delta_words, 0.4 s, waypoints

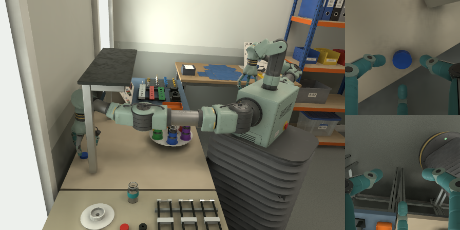R 515 532 1542, 0 100 0, -29 0 -96, 73, tips 0 -44 146, 39 22 146, -38 22 146. L -351 671 967, -6 100 -1, -4 -1 -100, 64, tips 0 40 146, 34 -20 147, -35 -20 146. Base. Camera 1539, 3 44 90, 100 -7 0

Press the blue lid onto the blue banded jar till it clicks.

R right 0 tipaway 0 open 1t500499500i501501500m500500500 L right 1 down 14 near 1 ccw 1 close 9t500495500i496502500m504502500 B500500500
